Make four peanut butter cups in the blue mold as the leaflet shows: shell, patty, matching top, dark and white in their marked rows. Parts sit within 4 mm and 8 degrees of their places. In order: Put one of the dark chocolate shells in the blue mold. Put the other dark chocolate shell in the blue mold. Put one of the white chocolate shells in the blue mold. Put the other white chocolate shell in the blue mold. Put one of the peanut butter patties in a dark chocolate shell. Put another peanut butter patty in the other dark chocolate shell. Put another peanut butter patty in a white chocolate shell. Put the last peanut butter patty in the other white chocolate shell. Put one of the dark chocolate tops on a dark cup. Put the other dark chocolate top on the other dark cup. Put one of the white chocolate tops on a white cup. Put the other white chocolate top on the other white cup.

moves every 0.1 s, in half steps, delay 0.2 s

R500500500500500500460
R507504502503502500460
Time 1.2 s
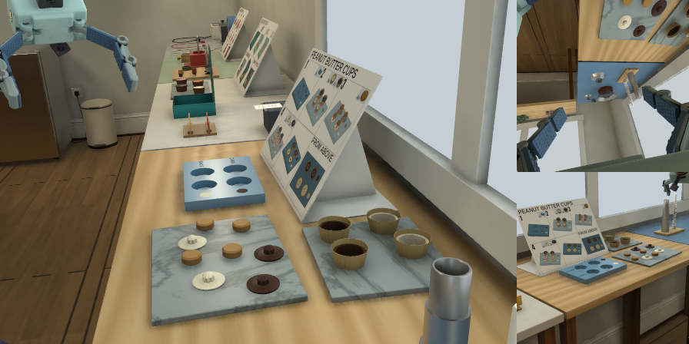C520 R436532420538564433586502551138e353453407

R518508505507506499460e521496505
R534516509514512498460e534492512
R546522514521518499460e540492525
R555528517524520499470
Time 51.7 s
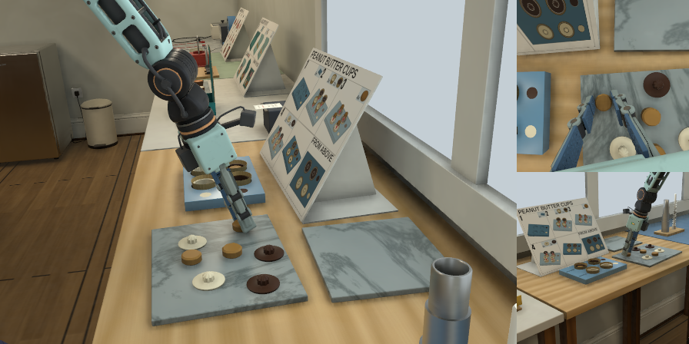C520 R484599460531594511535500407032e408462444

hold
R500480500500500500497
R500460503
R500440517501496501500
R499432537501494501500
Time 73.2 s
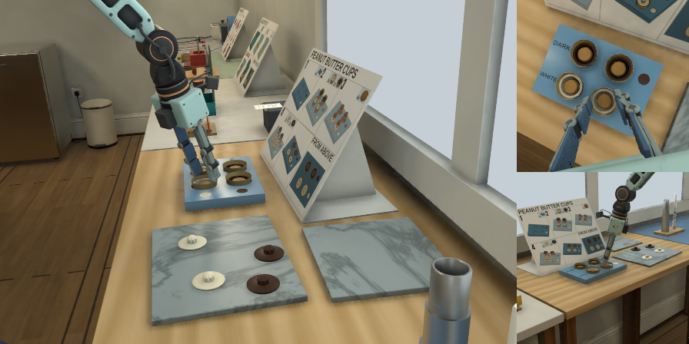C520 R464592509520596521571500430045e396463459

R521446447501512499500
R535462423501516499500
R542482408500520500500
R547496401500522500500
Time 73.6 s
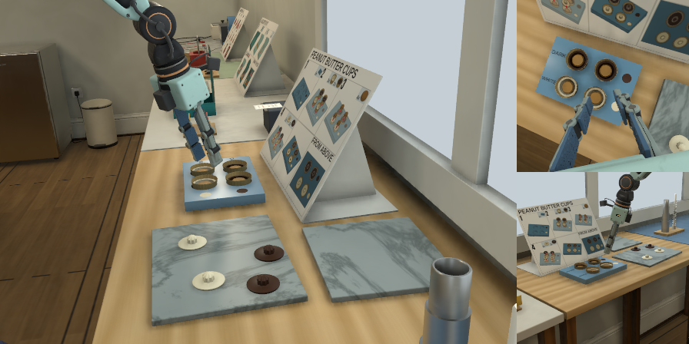C520 R468581498523595520565500424045e391458452

R542502402500522500500
R544502401500522497500
R545504399500522497500
R545508399499522499500
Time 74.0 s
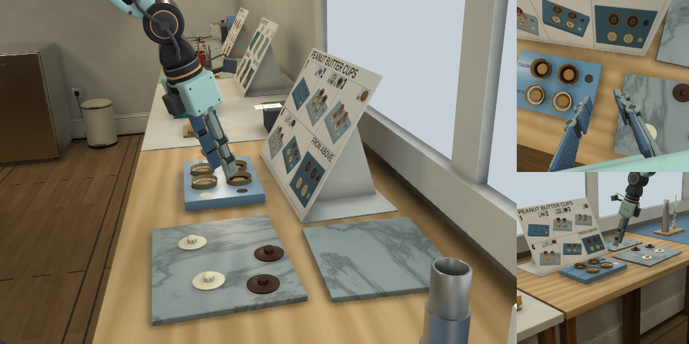C520 R478580477527595516551500414045e394457446

R545512399499522499500
R545512402500522497500
R544512404501520499500
R538514412500518500500
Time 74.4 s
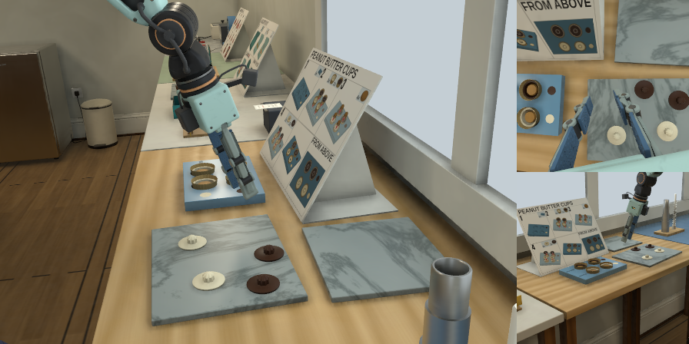C520 R487582455530595512537500407045e399458441

R532514429499516499500
R524508450499512499500
R515506466499508499500
R508504482e505504506
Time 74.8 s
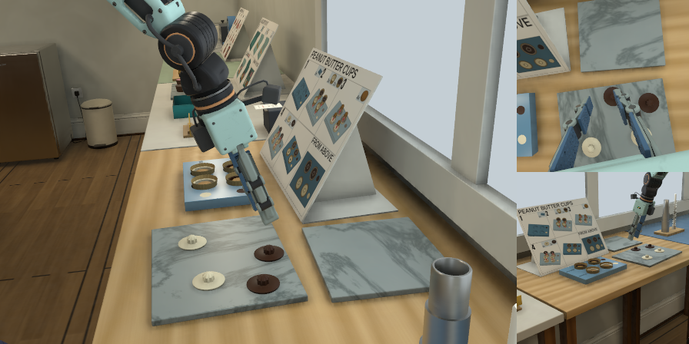C520 R495585438531595509526500403045e406460438

hold
hold
hold
R500514500500500500486
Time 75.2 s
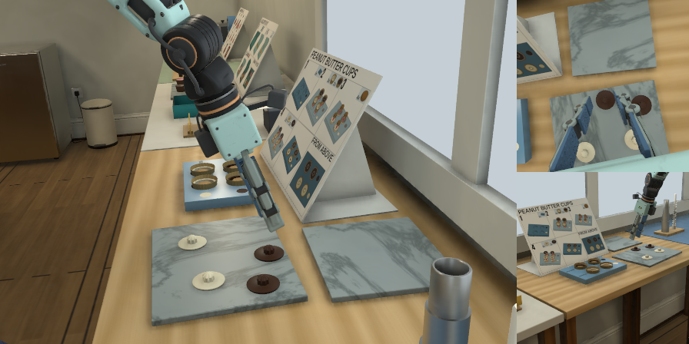C520 R495586436532595508524500403045e407461439

R499530501
R499540501
R500540500
R501534499
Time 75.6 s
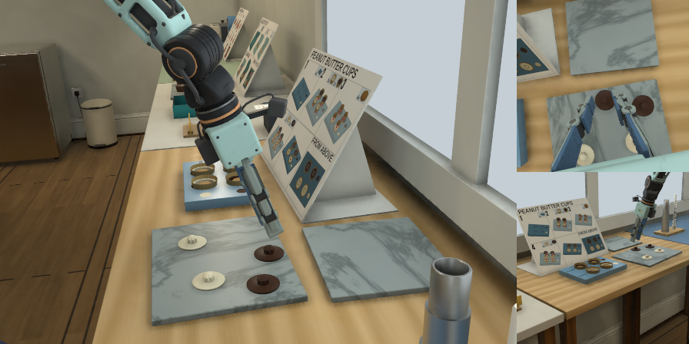C520 R495591436532595508524500403031e410462439

R500528500
R500520500
R500512500
R500506500
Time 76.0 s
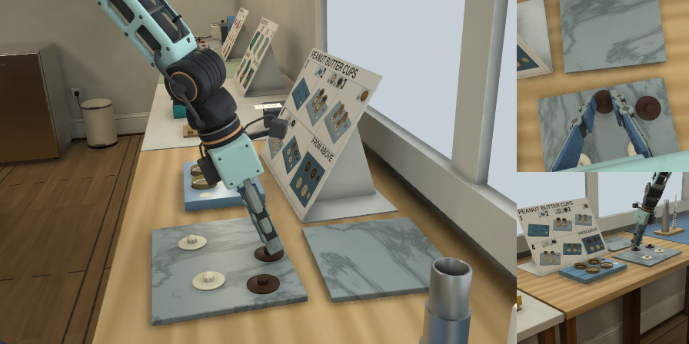C520 R495598436532595508524500403031e414465439

hold
hold
hold
R500500500500500500482
hold
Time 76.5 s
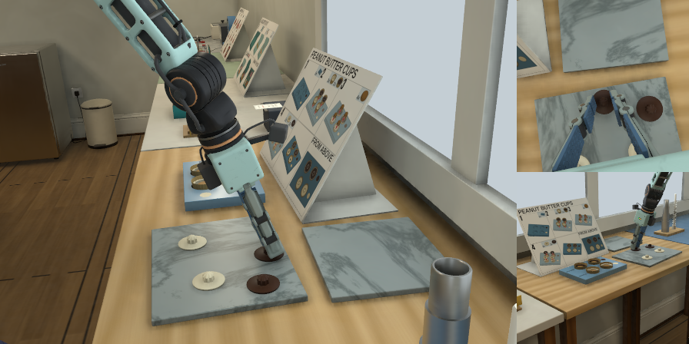C520 R495598436532595508524500403031e415465438

hold
hold
hold
hold
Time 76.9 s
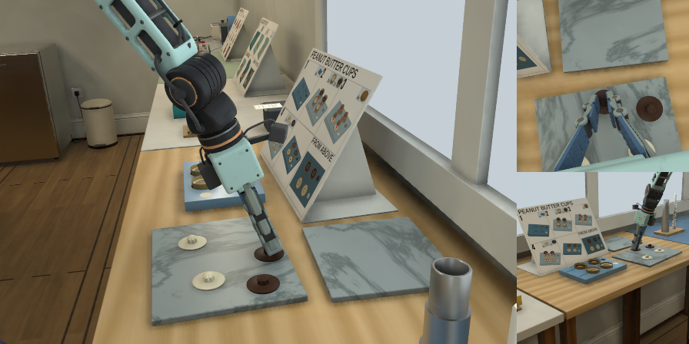C520 R495598436532595508524500403016e415465438

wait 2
R500482500
R498462504
R495442521500498500500
R492436541500496500500
R487448568500492500500
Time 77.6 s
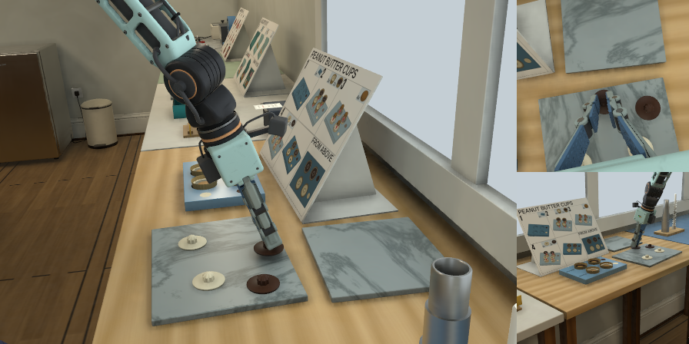C520 R495593437532594508524500403016e410462439

R485470589500488503500
R484484600499488501500
R483490601500488500500
R482492603501488499500
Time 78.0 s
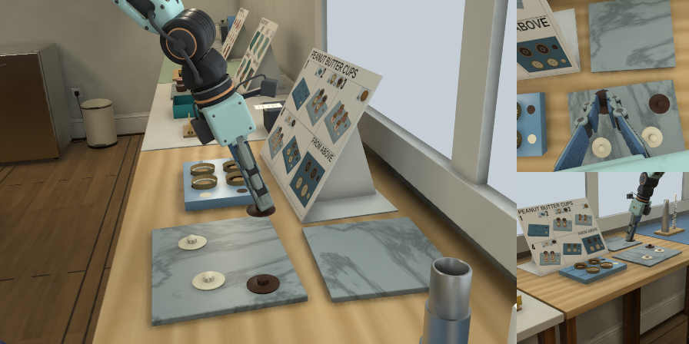C520 R492583453531595510531500405016e402460445

R482496603503486500500e486506538
R482498603501486501500e489510541
R482498603500488500500
R483500601500488500500
